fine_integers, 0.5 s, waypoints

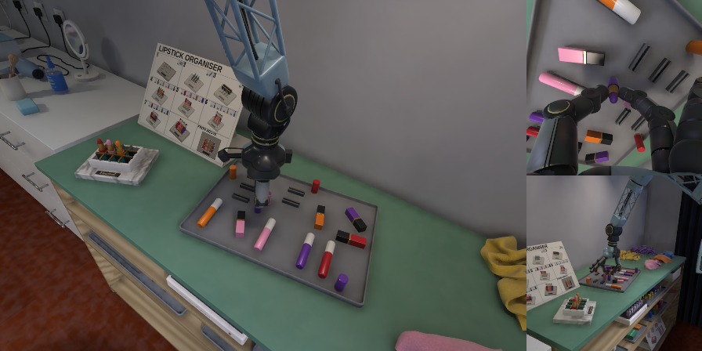R 702 -210 66, 5 3 -100, 86 51 6, 12, tips 0 -20 176, 30 120 161, 0 15 178, -30 123 158. Camera 224 -422 581, 70 30 -65, 45 -89 8
70218,-21042,6599,15397,27062,794,1240,0,-2022,17569,3034,11978,16136,0,1548,17774,-3034,12315,15843

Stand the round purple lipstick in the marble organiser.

70006,-17849,9694,15354,26990,736,0,0,-1119,17222,3034,10818,16974,0,231,17246,-3034,10791,16977
